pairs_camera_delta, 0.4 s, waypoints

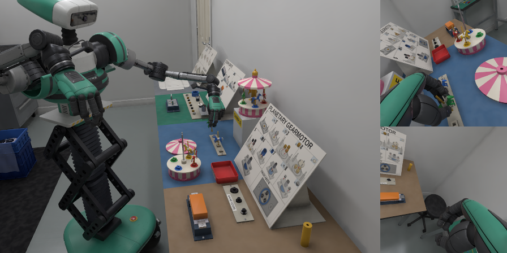R -257 -15 762, 3 90 43, 79 24 -56, 13, tips 15 33 124, 24 61 126, 6 61 125, -10 40 66, -21 39 60. L 106 -15 1468, -9 93 36, -21 -37 91, 9, tips 15 -36 124, 24 -60 125, 6 -60 125, -9 -41 57, -22 -41 52. Base. Camera 1512, -4 -90 -43

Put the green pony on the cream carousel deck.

R: position x=-1 y=+0 z=+1 rotation rx=+0.1 ry=+0.4 rz=+0.0 grip=-1 thumb thumb_x=+0 thumb_y=+0 thumb_z=+0 middle middle_x=+0 middle_y=+0 middle_z=+0 ring ring_x=+0 ring_y=-1 ring_z=-1 little little_x=+0 little_y=+1 little_z=-1 | L: position x=-61 y=+5 z=-81 rotation rx=-0.8 ry=-11.6 rz=-5.6 grip=-9 thumb thumb_x=+2 thumb_y=-15 thumb_z=-5 index index_x=-1 index_y=+7 index_z=-2 middle middle_x=+0 middle_y=+6 middle_z=-3 ring ring_x=-1 ring_y=-1 ring_z=-1 little little_x=+0 little_y=-1 little_z=-1 | base forward=+0 left=+0 turn_left=+0.0
